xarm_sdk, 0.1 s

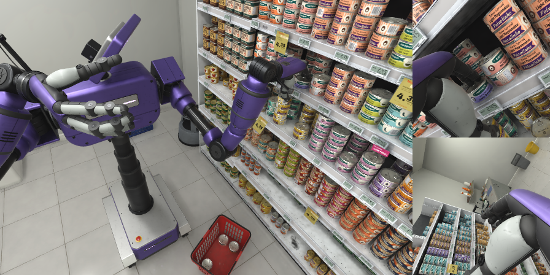R 628 -23 1670, 29 95 15, 93 -24 -27, 168, tips 26 -18 216, 37 182 218, 7 183 219, -22 184 213, -49 181 180. L 550 829 1369, -11 49 -87, 13 -86 -50, 137, tips 26 -21 218, 37 -183 218, 7 -185 219, -16 -58 117, -35 -60 106. Camera 1220 -111 1968, -64 39 -66, 52 85 0
right.set_servo_cartesian([628.3, -22.6, 1670.1, -61.3, -72.3, -44.3])
right.set_gripper_position(850)
right.move_thumb(26.2, -18.5, 216.2)
right.move_index(36.9, 182.3, 218.3)
right.move_middle(6.9, 183.1, 219.3)
right.move_ring(-21.9, 183.8, 212.8)
right.move_little(-49.1, 180.7, 180.0)
left.set_servo_cartesian([550.3, 829.1, 1368.9, -150.0, 1.6, 9.6])
left.set_gripper_position(694)
left.move_thumb(26.4, -20.5, 217.7)
left.move_index(36.7, -182.7, 218.1)
left.move_middle(6.7, -184.9, 218.8)
left.move_ring(-15.7, -57.5, 117.5)
left.move_little(-34.5, -60.2, 106.1)

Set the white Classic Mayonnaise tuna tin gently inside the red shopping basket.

right.set_servo_cartesian([628.6, -22.5, 1670.1, -61.2, -72.3, -44.4])
left.set_servo_cartesian([554.1, 816.4, 1364.3, -151.7, 1.8, 9.6])
left.set_gripper_position(600)
left.move_thumb(25.8, -20.5, 217.8)
left.move_index(36.7, -171.7, 221.1)
left.move_middle(7.7, -166.9, 220.8)
left.move_ring(-16.2, -57.1, 118.2)
left.move_little(-33.0, -59.9, 106.7)
